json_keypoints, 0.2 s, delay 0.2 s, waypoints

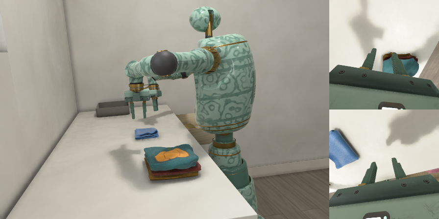R 425 -157 906, -9 16 -98, 12 -98 -17, 41. L 369 316 980, 0 0 -100, -97 -23 0, 41. Base. Camera -66 1510 1282, 25 -94 -22, -97 -24 -6
{"right": {"points": [435.2, -175.7, 1023.8, 421.2, -126.9, 910.9, 428.6, -186.2, 900.6]}, "left": {"points": [368.8, 316.3, 1100.3, 339.0, 309.5, 980.4, 398.5, 323.5, 980.3]}, "base": [0.0, 0.0, 0.000]}

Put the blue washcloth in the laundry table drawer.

{"right": {"points": [450.6, -129.3, 1023.5, 435.1, -78.4, 911.8, 447.3, -136.6, 900.0]}, "left": {"points": [368.7, 316.4, 1100.0, 338.9, 309.5, 980.0, 398.3, 323.6, 980.0]}, "base": [0.0, 0.1, 0.000]}
